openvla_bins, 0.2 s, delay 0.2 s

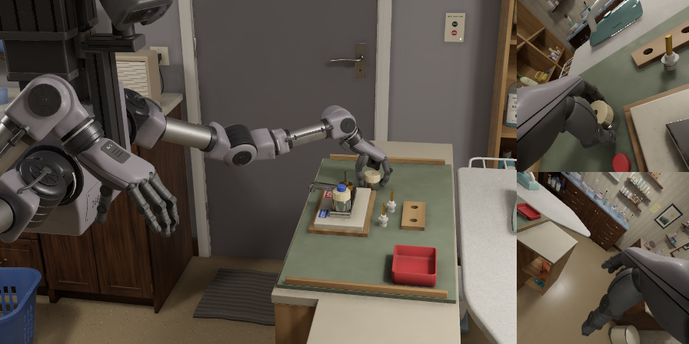R -191 74 1135, 4 92 40, 98 5 -21, 96, tips 15 -12 123, 26 105 124, 5 106 125, -16 106 122, -40 102 103. L 336 29 2148, 4 92 40, -100 5 -2, 46, tips 14 -16 124, 23 -76 125, 5 -77 125, -12 -42 56, -28 -40 51. Base. Camera 927, -4 -92 -40

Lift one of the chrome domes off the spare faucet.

128 128 128 128 128 128 255 128 128 128 128 128 128 128 128 128 128 128 128 128 128 128 126 111 120 128 128 128 154 128 130 128 128 127 128 128 127 128 128 129 132 128 129 131 128 128 128
